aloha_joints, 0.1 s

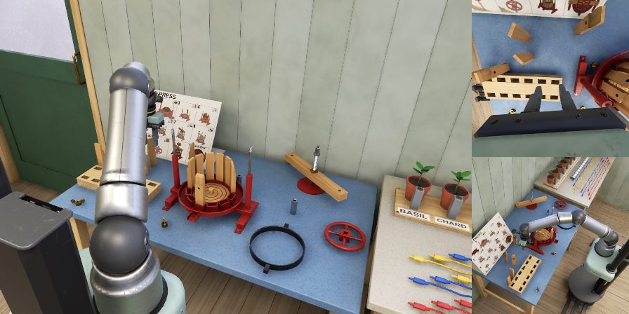R joints -29 49 4 65 -4 65 25, 601 339 195, 0 0 -100, 14 -99 0, 34. Torso joints 504. Base. Camera -349 -413 832, 79 33 -51, 40 -92 2
[-0.504, 0.861, 0.076, 1.140, -0.065, 1.142, 0.444, 0.31, 0.504, 0.000, 0.000, 0.000]

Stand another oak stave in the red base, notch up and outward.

[-0.506, 0.864, 0.076, 1.137, -0.066, 1.144, 0.446, 0.31, 0.504, 0.000, 0.040, 0.000]
